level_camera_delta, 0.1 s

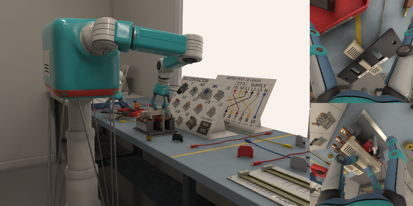R 23 252 1487, -13 96 23, -88 -1 -47, 24, tips 0 -18 122, 76 0 122, 0 19 122, -75 0 122. L -230 333 1824, 1 100 1, 96 0 -27, 126, tips 0 103 102, 102 0 102, 0 -102 102, -102 0 102. Base. Camera 381, 0 15 99, 100 0 0

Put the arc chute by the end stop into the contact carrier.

R500501500500500500485t500518490i500500499m500476487r500500500 L500505501500500500500t500500500i500500500m500500499r500500500 B500500500
